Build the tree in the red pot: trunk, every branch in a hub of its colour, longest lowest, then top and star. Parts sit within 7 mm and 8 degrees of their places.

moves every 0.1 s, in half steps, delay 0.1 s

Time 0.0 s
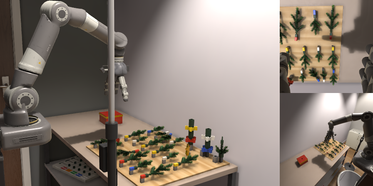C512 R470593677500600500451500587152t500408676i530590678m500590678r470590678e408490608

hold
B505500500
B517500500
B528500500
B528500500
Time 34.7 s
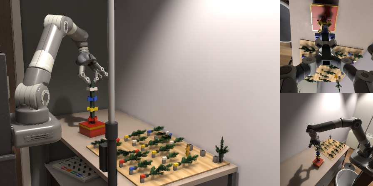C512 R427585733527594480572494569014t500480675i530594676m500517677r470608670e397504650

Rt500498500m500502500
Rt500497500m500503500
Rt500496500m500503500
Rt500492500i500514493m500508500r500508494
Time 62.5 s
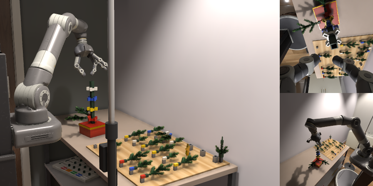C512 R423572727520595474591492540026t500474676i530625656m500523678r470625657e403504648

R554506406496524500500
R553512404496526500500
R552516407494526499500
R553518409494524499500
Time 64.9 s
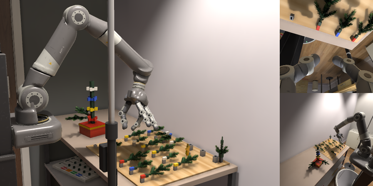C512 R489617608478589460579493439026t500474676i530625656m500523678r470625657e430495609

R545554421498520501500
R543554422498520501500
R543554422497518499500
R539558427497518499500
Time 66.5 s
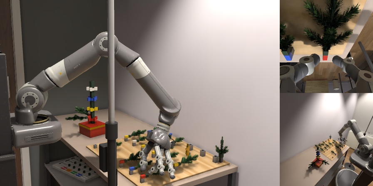C512 R509653574465587466558492419026t500474676i530625656m500523678r470625657e463523600

R500526500m500495500
R500514500t500506500m500494500
Rt500506500m500494500
Rt500506500m500494500
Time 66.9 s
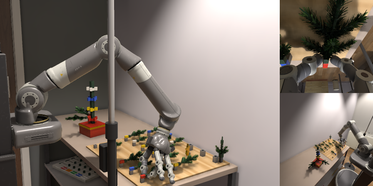C512 R509658574465587466558492419013t500481676i530625656m500517678r470625657e465526600

Rt500503500m500494500
Rt500504498i500499501m500493497
R500498500t500512495i500494505m500482492r500496503
R500484500t500519491i500493506m500472485r500493506
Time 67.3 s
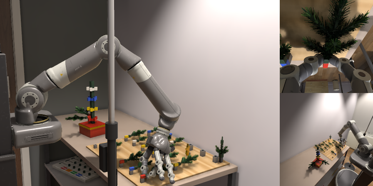C512 R509658574465587466558492419008t500483676i530625657m500514679r470625657e465526600

R500468500t500521489i500493506m500469483r500493506
R500450500t500521490i500492506r500492506
R503438501i500492506r500492506
R501444502501500502500i500492506r500492506
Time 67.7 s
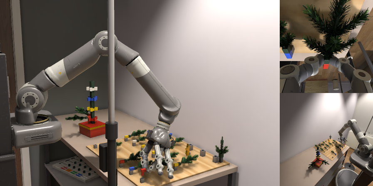C512 R509649574465587466558492419005t500485675i530615665m500513678r470615665e463522600

R500458500i500492505r500492505
R501478497i500492505r500492505
R500492500i500492505r500493504
Ri500492505r500492504
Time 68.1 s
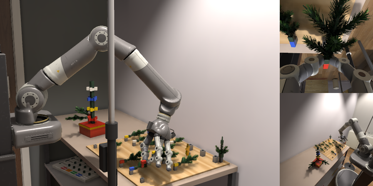C512 R509642574464587467558493419005t500485675i530606671m500513678r470606671e459517600

R500500500
R499500503i500497501r500494503
R497498518501500497500r500494502
R494496542503498493500i500499500
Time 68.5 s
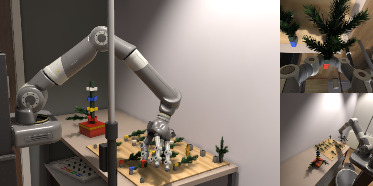C512 R509642574464587467558493419005t500485675i530599675m500513678r470598675e459517600

R488490570505498492500i500497501m500469483r500497501
R485488591506498491500
R484488601507498488500i500496501e468470521
R481488603507498488500
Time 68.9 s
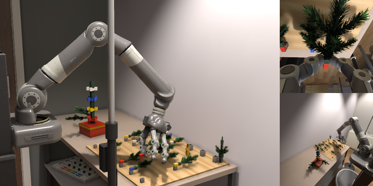C512 R506640591471591469559492420005t500485675i530596675m500513678r470594676e454512605

R478488602508496490500
R479488604508496490500
R478486602506498491500
R475486602507498493500
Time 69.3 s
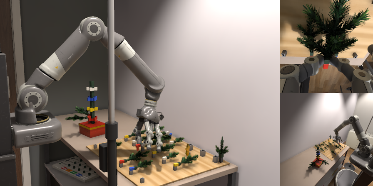C512 R502637615480594474560491421005t500485675i530594676m500513678r470594676e446506610

R475488602507498493500
R475488602505498492500
R472488601504496495500
R471488602504496495500
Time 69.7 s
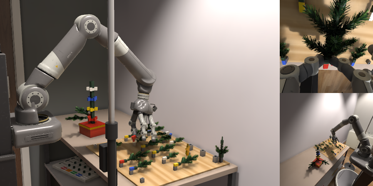C512 R496634638485596477561490421005t500485675i530594676m500513678r470594676e440504617

R471488599504498495500
R468488599504498495500e486502526
R466488598
R465488597503496498500
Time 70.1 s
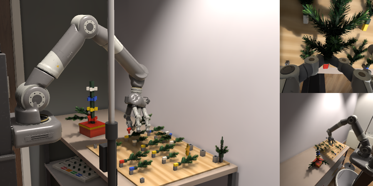C512 R489631660489597479562490423005t500485675i530594676m500513678r470594676e436504625

R464488599
R460488597500498500500
R457488596498496501500
R457488596
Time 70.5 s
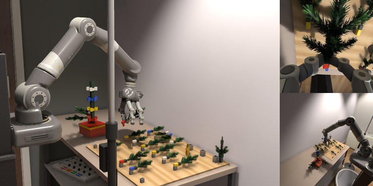C512 R480629682490597479564490424005t500485675i530594676m500513678r470594676e433507633

R455488596499498503500
R452490592498496504500
R450490592496496505500
R447488591494498506500
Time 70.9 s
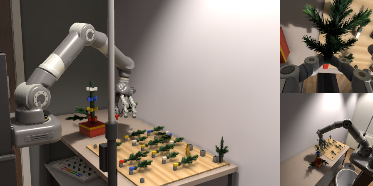C512 R470626704489597476566490426005t500485675i530594676m500513678r470594676e430513645

R446488590494498509500
R444490586494498509500
R443494582494496509500
R442496580492496510500
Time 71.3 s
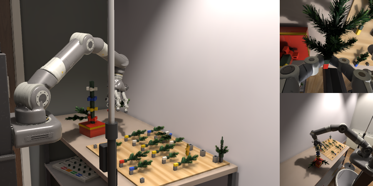C512 R457623723484594471568490428005t500485675i530594676m500513678r470594676e427525658

R442502573492498510500
R444510565494498509500
R446522549494498506500
R450532532496498505500
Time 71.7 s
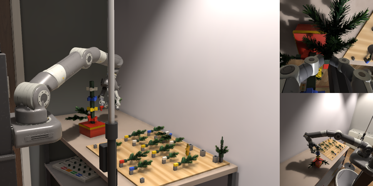C512 R444624739478591465570490430005t500485675i530594676m500513678r470594676e423545671

R463536512498500504500
R479532497499500503500
R493518493
hold
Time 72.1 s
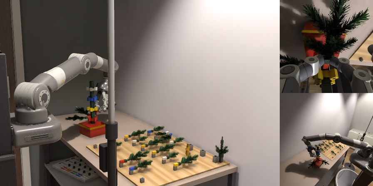C512 R436632741477590463571490431005t500485675i530594676m500513678r470594676e419553675

R500498500
hold
R500500500
R502506499502500499500
R502514499501500497500
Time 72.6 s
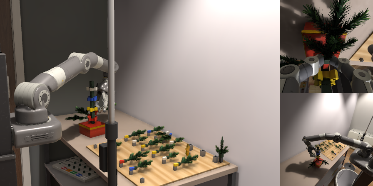C512 R436632741476590463571490430005t500485675i530594676m500513678r470594676e419552675

R502516499501500497500
R500518500503500498500
R499518498503502498500
R499518498504500495500
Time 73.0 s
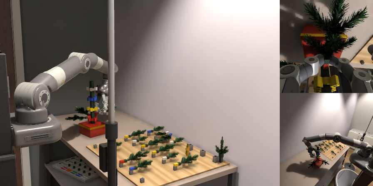C512 R436636741478591464571490430005t500485675i530594676m500513678r470594676e419551675

R500512500
hold
hold
hold
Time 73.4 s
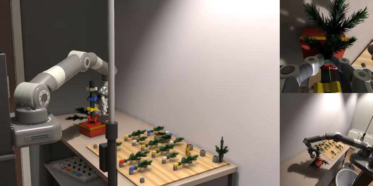C512 R436638741480592466571490430005t500485675i530594676m500513678r470594676e419549674

Rt500515494m500475488
R500498500t500505498m500491497
Rt500499500m500501500
Rt500498500m500502500
Rt500497500m500503500
Rt500496499m500503499
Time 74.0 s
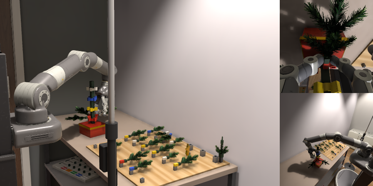C512 R436638741480592466571490430010t500482676i530594676m500516679r470594676e419549674

Rt500491500i500513493m500508500r500514493
Rt500493500i500517491m500507500r500520489
Ri500522488m500505500r500517490
Ri500515491r500515489
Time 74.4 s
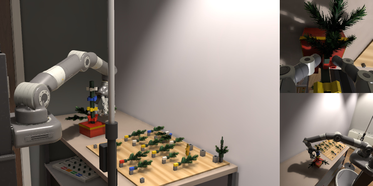C512 R436638741480592466571490430024t500475676i530607669m500523678r470609669e419549674

Ri500512491r500512491
R502496499i500506494
R508482505i500505496r500506496
R513464506i500503497
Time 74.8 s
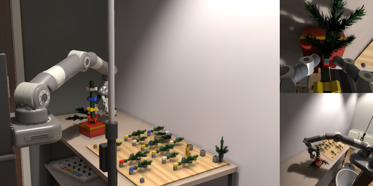C512 R437637741480592466571489430026t500474676i530619662m500524678r470622659e419549674

R523454492498502501500i500503497
R534452471498504501500i500505496
R539464442499506503500i500503497
R539480416498506504500
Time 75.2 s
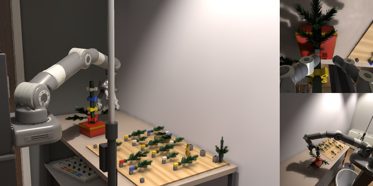C512 R443627737479592466569490429026t500474676i530619662m500524678r470624657e421545672

R538494404498506504500i500505496
R535502403498506504500i500503497
R533508403496506505500
R533512403495506503500i500505496
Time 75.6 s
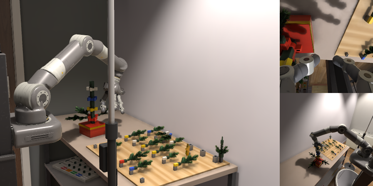C512 R451627716474590466566491425026t500474676i530618663m500524678r470624657e426528660

R534512402497506502500i500507493
R532510401498506504500
R532512401498506504500i500505496
R533512403497504502500i500503497
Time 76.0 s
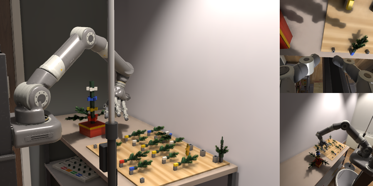C512 R458630694470589466563491422026t500474676i530620661m500524678r470624657e430518650

R531512404497504502500
R530512402498504504500i500505496
R532512401498502504500i500503497
R534512402497502502500
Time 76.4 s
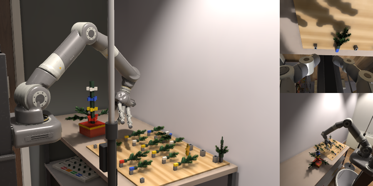C512 R465633672466588466560492421026t500474676i530620661m500524678r470624657e433512640

R533512403497502502500i500505496
R531512404498502504500i500505496
R532512401498502504500
R532512401i500504496
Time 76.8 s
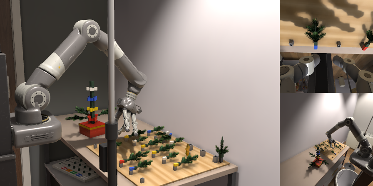C512 R472635650463586465559492420026t500474676i530622659m500524678r470624657e437509633

R531514404497500502500i500502498
R529516408498500504500
R528522411498500504500
R527526413497502502500
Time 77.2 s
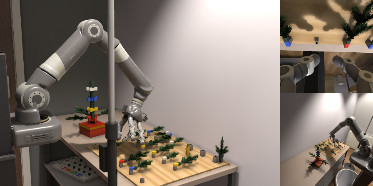C512 R479639628461585464559493419026t500474676i530624657m500524678r470624657e442509626

R525536424
R521546437498500501500e536526482
R513544461
R505536485
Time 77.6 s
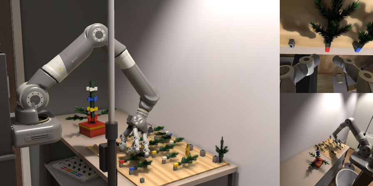C512 R484648612459584463558493419026t500474676i530625657m500524678r470624657e450514621

R500520500
hold
hold
hold
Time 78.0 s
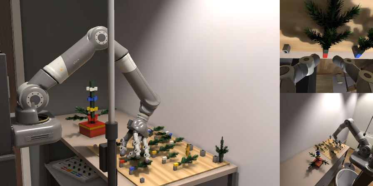C512 R484651612459584463558493419026t500474676i530625657m500524678r470624657e452517622

R500514500
R499528498t500504500m500496500
R499532498t500505500m500495500
R500526500m500495500
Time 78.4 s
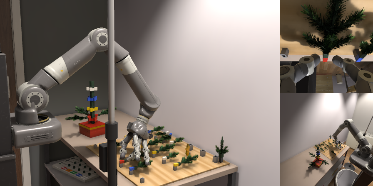C512 R484655611459584463558493419023t500476676i530625657m500522678r470624657e453519622

R500514500500500500500t500505500m500495500
Rt500505500m500495500
Rm500495500
Rt500505500m500495500
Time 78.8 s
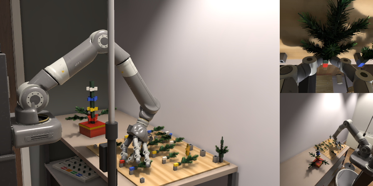C512 R485658611460584463558492419012t500481676i530627654m500516678r470624657e455521623

Rt500499500m500495500
R500498500t500504498i500497503m500494497
R500486500t500511495i500493506m500482492r500496503
R500468500t500520491m500473485r500493506
